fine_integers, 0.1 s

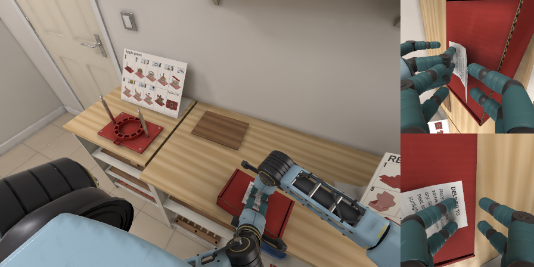R 478 21 98, 30 0 -95, 95 -2 30, 28, tips 18 -21 131, 19 23 131, -19 23 131, -19 -22 131. L 373 19 114, 76 10 -64, -64 -8 -77, 26, tips 21 8 128, 19 -35 131, -19 -35 132, -19 12 131. Base. Head 35 48. Camera 114 45 695, 55 38 -74, 57 -82 0
47849,2143,9787,20800,20332,3158,2829,1850,-2144,13072,1857,2304,13122,-1857,2268,13135,-1857,-2175,13062,37292,1924,11417,-17904,15734,-7383,2637,2098,781,12807,1857,-3476,13073,-1857,-3497,13241,-1857,1169,13094,0,0,0,6104,8383

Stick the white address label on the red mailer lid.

47971,2098,9067,20747,20290,3191,3620,1849,-2933,13264,1857,2338,13130,-1857,2302,13143,-1857,-2772,13348,37775,1970,11596,-17920,15739,-7384,2891,1898,2081,13007,1857,-2476,13073,-1857,-2696,13141,-1857,2269,13094,0,-10,1,6076,8388
